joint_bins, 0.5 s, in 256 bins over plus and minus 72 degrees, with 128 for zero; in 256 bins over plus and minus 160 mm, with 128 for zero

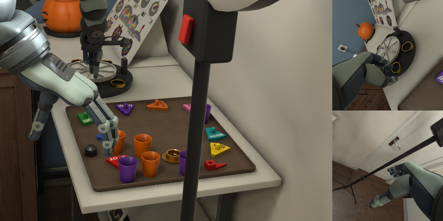R joints 156 -15 -73 107 -73 -24 -2, 426 -367 357, 0 0 -100, 100 0 0, 81, tips 13 -10 103, 18 89 104, 3 90 105, -11 90 102. L joints 134 -10 -44 136 1 -4 81, 278 468 99, 0 1 -100, 30 -95 -1, 21, tips 13 -22 104, 20 -55 105, 5 -56 105, -8 -34 55. Torso joints 702. Base. Camera 583 -974 707, -6 90 -44, 99 9 6

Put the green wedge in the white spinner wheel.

128 128 128 128 128 128 128 255 128 128 128 128 128 128 128 128 128 128 128 128 141 131 176 124 152 83 192 61 128 130 129 128 126 128 128 128 128 128 128 129 127 128 128 128
